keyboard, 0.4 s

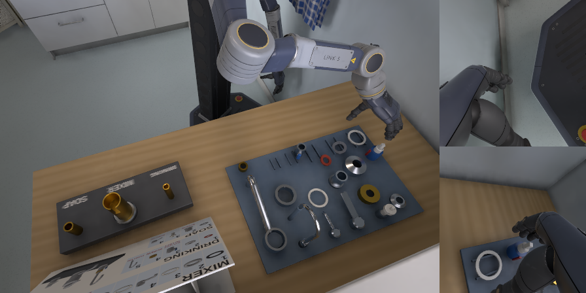R 438 608 430, 0 100 0, 91 0 -41, 94, tips 15 -7 124, 21 102 125, 4 102 125, -12 103 122, -28 100 105. L 275 1070 1027, -37 87 32, -66 -49 57, 96, tips 15 12 123, 21 -106 124, 4 -106 125, -13 -107 122, -28 -104 102. Base. Camera 1505, 0 86 50, 100 0 0

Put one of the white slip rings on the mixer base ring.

R> f12 w1 q21 x28 thumb 0 10 0 index 0 -6 0 middle 0 -5 0 ring 0 -8 0 little 0 -4 2
